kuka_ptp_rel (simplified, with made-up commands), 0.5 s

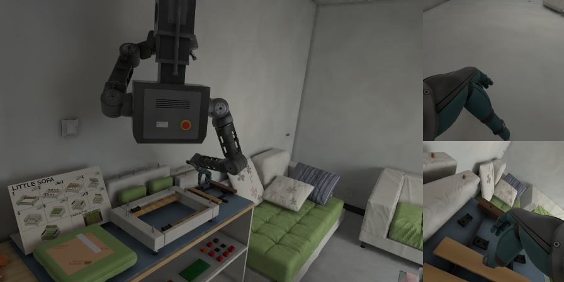R joints -8 27 -23 99 -16 -79 91, 405 -334 98, -1 0 -100, 51 -86 -1, 54, tips 15 12 124, 23 81 125, 6 81 126, -10 40 64. L joints 133 -8 -84 68 57 -89 19, 529 -138 912, 67 51 -54, -71 65 -27, 96, tips 15 12 123, 21 -106 124, 4 -106 125, -13 -107 122. Torso joints 584. Base. Camera -1275 223 864, 91 -32 -25, -31 -95 9

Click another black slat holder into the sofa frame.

R: PTP_REL {A1 15.78, A2 -5.49, A3 1.09, A4 -12.80, A5 1.92, A6 -4.77, A7 -2.97}
R: GRIP(54.8)
R: SET_ring({ring_x 0.0, ring_y -0.2, ring_z 0.9})
L: PTP_REL {A1 0.03, A2 -0.06, A3 0.03, A4 -0.11, A5 0.03, A6 0.00, A7 -0.04}
